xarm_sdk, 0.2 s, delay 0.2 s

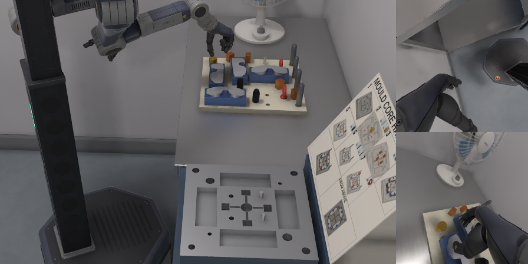R 498 32 106, 0 -1 -100, 97 25 0, 42, tips 15 19 124, 23 76 125, 7 75 125, -10 40 66, -22 39 59. L 116 259 63, -67 14 -73, -75 -9 66, 96, tips 15 12 123, 21 -106 124, 4 -106 125, -13 -107 122, -28 -104 102. Base. Camera -243 -1524 1087, 31 72 -62, 92 -39 1
right.set_servo_cartesian([498.3, 32.2, 106.0, -179.7, 0.5, 104.6])
right.set_gripper_position(370)
right.move_thumb(14.7, 18.6, 124.1)
right.move_index(23.5, 75.5, 125.4)
right.move_middle(6.7, 75.2, 125.0)
right.move_ring(-10.2, 39.8, 66.1)
right.move_little(-21.8, 38.9, 59.1)
left.set_servo_cartesian([116.3, 258.7, 62.6, 138.0, 9.3, -91.4])
left.set_gripper_position(850)
left.move_thumb(15.1, 12.0, 123.1)
left.move_index(21.1, -105.7, 124.2)
left.move_middle(4.0, -106.2, 125.3)
left.move_ring(-12.5, -106.9, 121.5)
left.move_little(-28.1, -104.4, 102.2)
base.move(0.0, 0.0, 0.0)

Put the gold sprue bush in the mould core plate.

right.set_servo_cartesian([499.1, 74.6, 74.7, -180.1, 0.0, 109.9])
right.set_gripper_position(367)
right.move_thumb(14.8, 19.0, 123.7)
right.move_index(23.4, 75.5, 125.4)
right.move_middle(6.7, 75.3, 125.0)
right.move_ring(-10.2, 39.8, 66.3)
right.move_little(-21.1, 39.1, 58.8)
left.set_servo_cartesian([116.2, 258.5, 62.7, 138.0, 9.4, -91.4])
base.move(0.1, 0.0, 0.0)
